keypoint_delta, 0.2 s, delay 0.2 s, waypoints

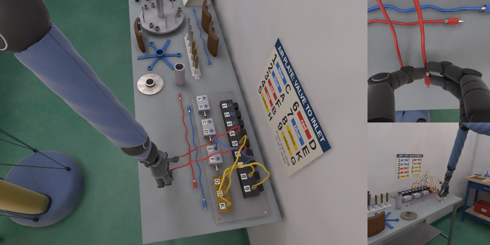R -86 1001 283, 19 98 1, 7 -1 -100, 2, tips 0 -16 159, 15 5 160, -15 13 160. Base. Camera 1041, -1 88 47, 100 1 0

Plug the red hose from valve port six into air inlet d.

R500501500501499495500499504t500507496i500494497m500497498 B500500500
